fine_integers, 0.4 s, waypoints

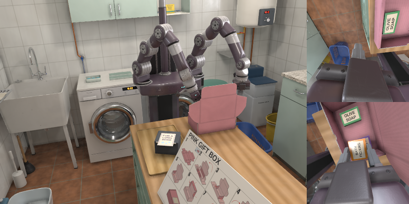R 398 87 128, 8 37 -92, 99 -16 2, 49. L 386 348 136, -1 0 -100, -35 -94 0, 0. Base. Camera 1631 -451 746, -90 19 -39, 23 97 -6
39838,8667,12777,-21847,-18627,-4531,4937,38575,34778,13607,30924,-5528,-148,0,0,0,0

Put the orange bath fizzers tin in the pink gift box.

40595,15307,12720,-20212,-19984,-3967,4673,38498,34774,13632,30924,-5528,-144,27,-3,3,0
